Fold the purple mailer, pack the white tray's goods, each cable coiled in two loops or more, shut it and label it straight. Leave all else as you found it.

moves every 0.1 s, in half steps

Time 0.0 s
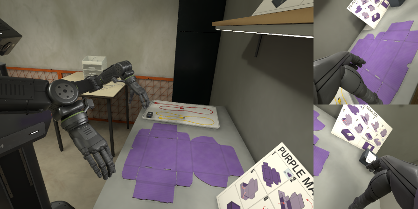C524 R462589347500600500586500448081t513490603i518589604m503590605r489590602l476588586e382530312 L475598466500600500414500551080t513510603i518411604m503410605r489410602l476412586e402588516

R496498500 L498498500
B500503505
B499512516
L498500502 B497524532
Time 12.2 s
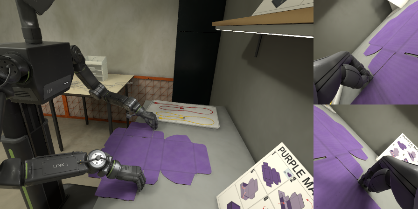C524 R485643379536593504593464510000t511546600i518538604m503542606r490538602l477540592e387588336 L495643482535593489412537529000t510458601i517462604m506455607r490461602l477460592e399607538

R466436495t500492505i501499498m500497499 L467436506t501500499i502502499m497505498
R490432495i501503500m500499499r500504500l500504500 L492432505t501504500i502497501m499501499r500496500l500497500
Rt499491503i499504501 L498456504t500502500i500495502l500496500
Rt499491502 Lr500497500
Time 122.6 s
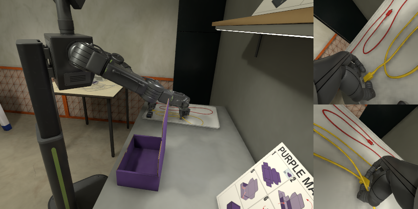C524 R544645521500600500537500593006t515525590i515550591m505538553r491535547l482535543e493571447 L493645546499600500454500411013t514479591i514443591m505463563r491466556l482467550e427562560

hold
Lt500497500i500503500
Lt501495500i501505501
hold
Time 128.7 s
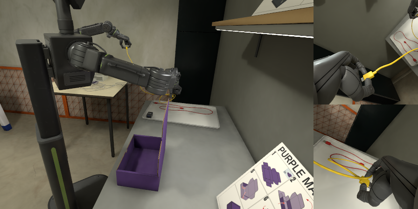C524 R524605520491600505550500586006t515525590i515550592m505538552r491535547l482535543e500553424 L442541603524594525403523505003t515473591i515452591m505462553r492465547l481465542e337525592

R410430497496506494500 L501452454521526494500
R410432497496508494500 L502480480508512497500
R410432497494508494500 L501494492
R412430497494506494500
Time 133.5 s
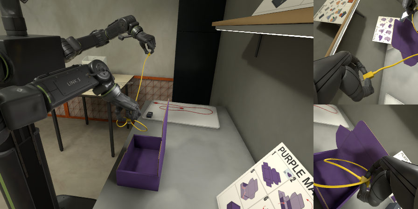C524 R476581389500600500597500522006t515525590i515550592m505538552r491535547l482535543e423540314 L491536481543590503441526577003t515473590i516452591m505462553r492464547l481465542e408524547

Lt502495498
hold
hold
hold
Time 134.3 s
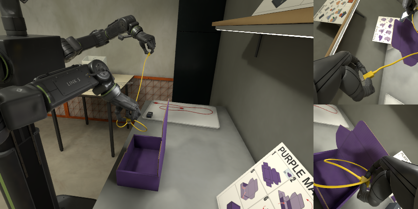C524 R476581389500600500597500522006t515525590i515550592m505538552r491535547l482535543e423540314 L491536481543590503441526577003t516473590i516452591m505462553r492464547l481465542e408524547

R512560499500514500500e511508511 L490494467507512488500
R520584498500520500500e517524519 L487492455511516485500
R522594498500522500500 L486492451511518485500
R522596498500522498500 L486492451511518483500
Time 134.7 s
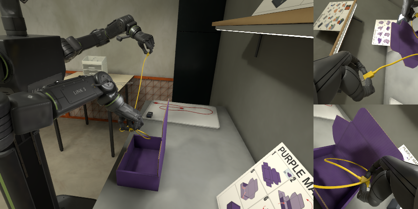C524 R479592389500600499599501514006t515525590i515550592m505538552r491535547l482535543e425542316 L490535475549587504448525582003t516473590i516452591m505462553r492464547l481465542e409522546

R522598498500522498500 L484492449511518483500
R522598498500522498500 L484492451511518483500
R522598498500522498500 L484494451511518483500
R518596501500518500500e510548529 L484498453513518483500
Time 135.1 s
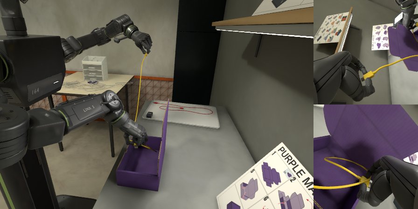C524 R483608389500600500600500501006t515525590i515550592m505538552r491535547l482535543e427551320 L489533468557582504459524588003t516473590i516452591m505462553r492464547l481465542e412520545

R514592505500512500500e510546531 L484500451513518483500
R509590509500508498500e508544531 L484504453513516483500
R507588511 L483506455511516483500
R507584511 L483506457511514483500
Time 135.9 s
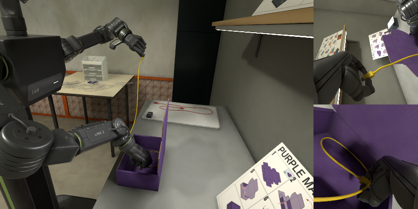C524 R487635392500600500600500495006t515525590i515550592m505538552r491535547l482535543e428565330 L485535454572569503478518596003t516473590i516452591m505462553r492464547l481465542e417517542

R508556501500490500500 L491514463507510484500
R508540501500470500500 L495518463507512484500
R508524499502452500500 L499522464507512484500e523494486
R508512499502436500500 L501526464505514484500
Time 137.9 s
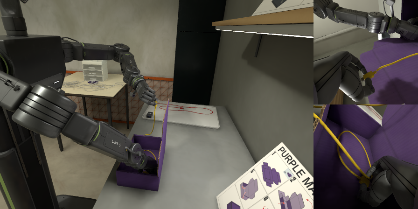C524 R492644392500600500568500573006t515525590i515550592m505538552r491535547l482535543e440547338 L501577417586543472525511596003t516473590i516452591m505462553r492464547l481465542e445542520

L495540454
hold
hold
L496500498
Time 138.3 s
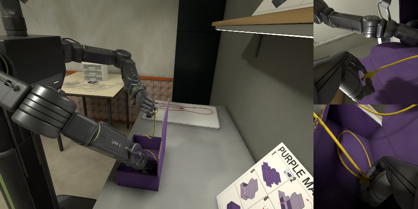C524 R492644392500600500568500573006t515525590i515550592m505538552r491535547l482535543e440547338 L500582411586541469529511595003t516473590i516452591m505462553r492464547l481465542e447548515

Lt499495498i501505497
hold
hold
hold
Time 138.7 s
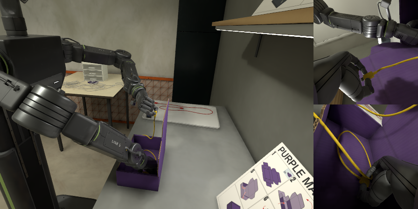C524 R492644392500600500568500573006t515525590i515550592m505538552r491535547l482535543e440547338 L500582411586541469529511595003t515473590i516452591m505462553r492464547l481465542e447549515

R494498502 L498498498
hold
hold
hold
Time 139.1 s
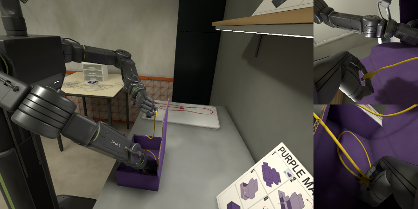C524 R492644392500600500568500573006t515525590i515550592m505538552r491535547l482535543e440547338 L500582410586541469529511595003t515473590i516452591m505462553r492464547l481465542e447549515

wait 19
Lt502495498
hold
hold
hold
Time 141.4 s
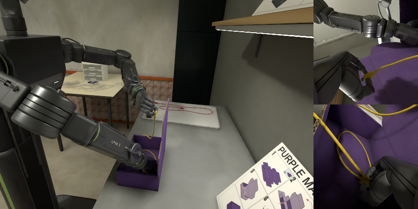C524 R492644392500600500568500573006t515525590i515550592m505538552r491535547l482535543e440547338 L500582410586541469529511595003t516473590i516452591m505462553r492464547l481465542e447549515

L496460498
L496420494e512428499
L495388492e514400495
Re502496504 L495378490e511388493
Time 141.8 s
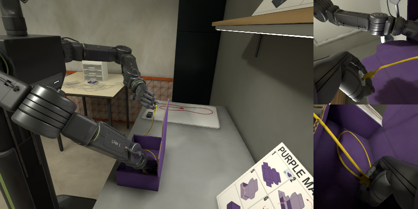C524 R492644392500600500568500573006t515525590i515550592m505538552r491535547l482535543e440547338 L500573410586541469529511595004t516473590i516452591m505462553r492464547l481465542e449540515

L493374489e502386494
L495374490e497386492
R494504502 L495372490e491386485
R494508502r500501500 L495372490e483384485
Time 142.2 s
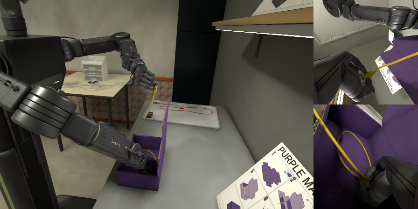C524 R492644392500600500568500573006t515525590i515550592m505538552r491535547l482535543e440547338 L500553408586541469530511595003t516473590i516452591m505462553r492464547l481465542e448522514

Rt500501499i501499498m500499502r500500501l500500501 L495372490e475382482
R496504500t498493502i499510500m500498506r500499503l500499503 L493372489e468380477
Rt498487501i498517500m500499506r500498507l501497505 L493372489e458378473
Rt498487500i498516500m500499507r500499505l501498505 L493376489e452382470
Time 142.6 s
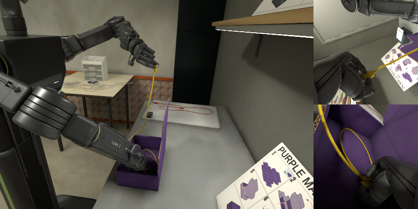C524 R492645392500600500568500573016t513519592i514559592m505536557r492534550l482534546e440548339 L499534406586541469530511595003t516473590i516452591m505462553r492464547l481465542e444503511

Rm500500505 L495408492e462414475
Rr500500502l500500502 L496446496e477450484
L498478500500500498500e491480491
Rr500500502l500500501 Le498494496
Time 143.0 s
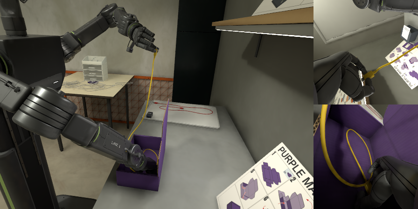C524 R492645392500600500568500573028t513511591i513568591m505536562r492534554l482533549e440547339 L499522405586541469530511595003t516473590i516452591m505462553r492464547l481465542e439492508

hold
R496492502
R492462501e490488475
R488428503e478482450
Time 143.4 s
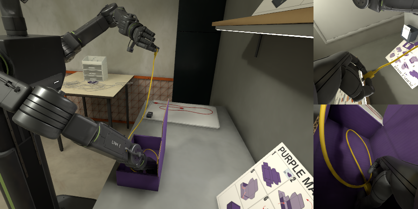C524 R492644392500600500568500573029t513511591i513568591m505536562r492534555l482533550e439547338 L499522406586540468530511595003t516473590i516452591m505462553r492464547l481465542e439492508

R486400503500502500500e472468440
R477392508502506500500e474460444
R458398525500522502500
R438412545500542502500i500499500
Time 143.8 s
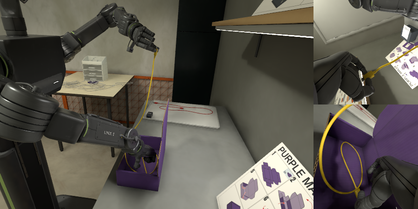C524 R489629393499600500571501571029t513511591i513568591m505536562r492534555l482533550e435542328 L499522405586540468530511595003t516473590i516452591m505462553r492464547l481465542e438492508

R423420562500560500500
R414426570500572496500 Lt499494498
R410428575500580496500e516530531
R410434575500578496500e536510557
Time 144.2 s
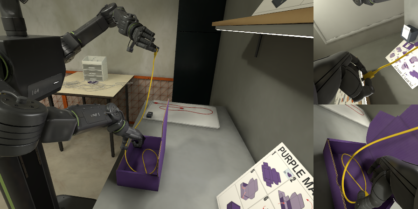C524 R476617403499600499591501542028t513511591i513567591m505536562r492534555l482533550e432548326 L499522405586540469530511595003t515473590i516452591m505462553r492464547l481465542e438492508

R433452557502558496500e536498557
R459472533
hold
hold
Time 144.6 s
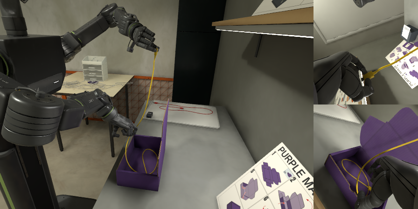C524 R468611411501600500598499518028t513511591i513567591m505536562r492534555l482533550e437547333 L499522406586540468530511595003t515473590i516452591m505462553r492464547l481465542e439492508

hold
hold
hold
hold
R500500500 L496500500
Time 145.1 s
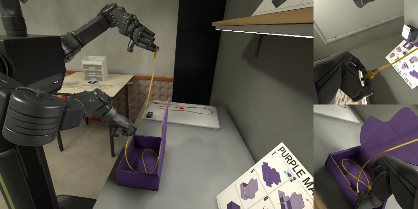C524 R467611411500600500598500518028t513511591i513567591m505536562r492534555l482533550e437547333 L499522406586540469530511595003t515473590i516452591m505462553r492464547l481465542e439492508

L496500500
hold
hold
hold
R500526500500504500500
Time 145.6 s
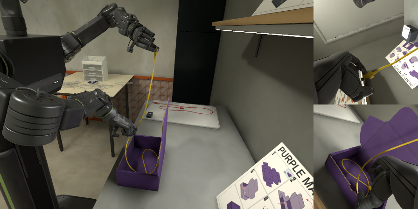C524 R468611411500600500598500518028t513511591i513567591m505536562r492534555l482533550e437547333 L499522406586540469530511595003t515473590i516452591m505462553r492464547l481465542e439492508

R500552498500506500500
R500574498500508500500
R502580498500510502500t501502500i500497500e497546516 Lt501494497i500505498
R514564497497508508500t502509500i501492500e502528520
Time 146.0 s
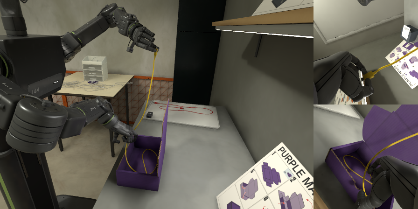C524 R468621411500600500599500514028t513511591i513567591m505536562r492534555l482533550e436554335 L499522406586540469530511595003t515473590i515452591m505462553r492464547l481465542e439492508

R528542498497506514500t501509500i500495500e508508521 L496502500
R542520499496502520500t500503499i500498499m500500499r500500499l500500499e514492523 L498520502
R550508500498500524500t499497500i500498500m500501500r501500500l501500500e518484527 L498542504
R550506504498500524500t500501500i500495500r500500501 L500558506
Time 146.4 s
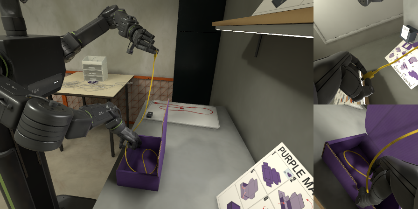C524 R473626410490599498599510512019t513517590i514561591m505536562r492534555l482533550e438554338 L499525406586540468530511595003t515473590i515452591m505462553r492464547l481465542e440495509

R546512505498500522500t500501500m500500501r500500501 L499564508
R531526510499500516500t501504500i501496500 L499566508
R517540513t501504500i500498500 L499568508
R507550517 L497570508
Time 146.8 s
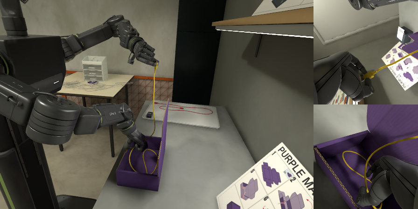C524 R479630412480598498597520512014t514520591i515556591m505537563r492534556l483533550e440554343 L500536407586540468530511595003t515473590i515452591m505462553r492464547l481465542e444506512

R503552516t500500499i500498500m500500499r500500499 L500570506
R502546520t500502499i501495499m500500498r500500498l500500499 L498574506
R502538520t500499500i500499500m500500499r499500500l499500500 L500580506
R502530522t500502500i500498500r499500500 L500586506
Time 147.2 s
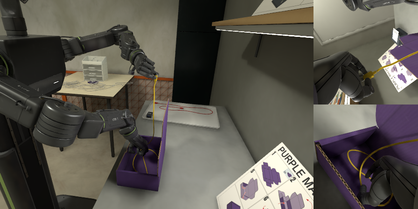C524 R480638415479598497597521512010t514522590i515553591m505536561r492534555l482533549e440559348 L500547408586540468530511595003t515473590i515452591m505462553r492464547l481465542e447517514

R500524522t500501501i499503501m500500501r500500501l500500501 L500592506
R499516518 L498596506
Ri500502500 L498596506
L498596506
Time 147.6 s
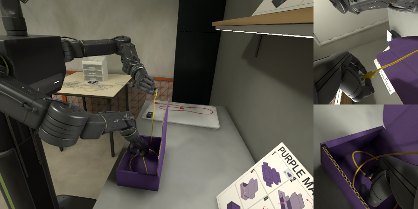C524 R481641418479598497597521512010t514523591i514556592m505536562r492534556l482533550e440562351 L500562409586540468530511595003t515473590i515452591m505462553r492464547l481465542e449531515

R498500500 L498596506
L498598506
L498592506
L496568506
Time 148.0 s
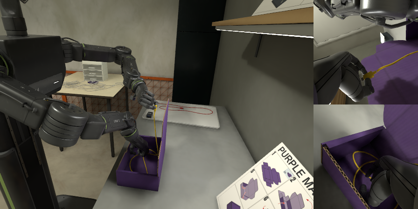C524 R481641418479598498597521512010t514523591i515556591m505536562r492534556l482533550e440562352 L500578410586540468530511595003t515473590i515452591m505462553r492464547l481465542e448545515

L496538502
hold
hold
hold
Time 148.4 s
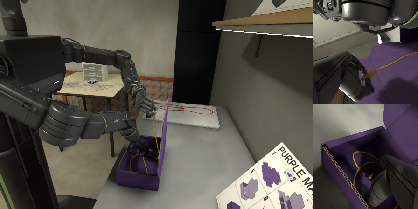C524 R481641418479598498597521512010t514523591i515556591m505536562r492534556l482533550e440562352 L500583411586540468530511595003t515473590i515452591m505462553r492464547l481465542e447549515

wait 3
R498498498
L498498498
hold
hold
R498456496e507468486
R497412490e510444471
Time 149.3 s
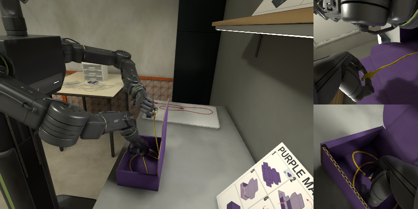C524 R481640418479598498597521512010t514523591i515556591m505536562r492534556l482533550e440561351 L500583411586540468530511595003t515473590i515452591m505462553r492464547l481465542e447549515

R492382479500498498500e508428452
R481380462502492494500e497428434
R461400427505480486500e470434389
R442422389510468479500
